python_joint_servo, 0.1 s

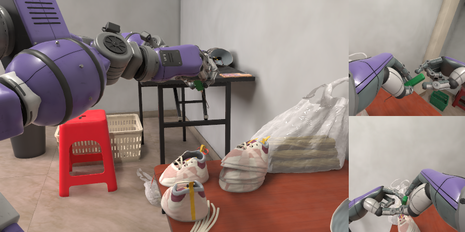R joints 111 -3 -80 93 -156 33 -77, 459 350 326, -18 85 -50, 86 39 35, 16, tips 15 25 124, 15 69 125, 6 43 75, -10 40 66. L joints -25 57 63 123 120 -22 8, 455 384 300, 53 -68 -51, -85 -40 -35, 12, tips 16 -33 124, 24 -60 125, 6 -60 125, -10 -43 56. Torso joints 236. Camera 822 -277 444, -53 80 -29, 84 55 0
right.servo_j([1.929, -0.055, -1.400, 1.618, -2.725, 0.574, -1.338])
right.gripper.move(0.016)
right.move_thumb(0.015, 0.025, 0.124)
right.move_index(0.015, 0.069, 0.125)
right.move_middle(0.006, 0.043, 0.075)
right.move_ring(-0.010, 0.040, 0.066)
left.servo_j([-0.433, 0.996, 1.093, 2.138, 2.088, -0.385, 0.145])
left.gripper.move(0.012)
left.move_thumb(0.016, -0.033, 0.124)
left.move_index(0.024, -0.060, 0.125)
left.move_middle(0.006, -0.060, 0.125)
left.move_ring(-0.010, -0.043, 0.056)
torso.move(0.236)

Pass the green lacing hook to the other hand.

right.servo_j([1.931, -0.055, -1.400, 1.618, -2.724, 0.575, -1.338])
right.gripper.move(0.012)
right.move_thumb(0.015, 0.029, 0.124)
right.move_index(0.015, 0.067, 0.125)
left.gripper.move(0.000)
left.move_thumb(0.017, -0.048, 0.119)
left.move_index(0.022, -0.051, 0.122)
left.move_middle(0.006, -0.052, 0.121)
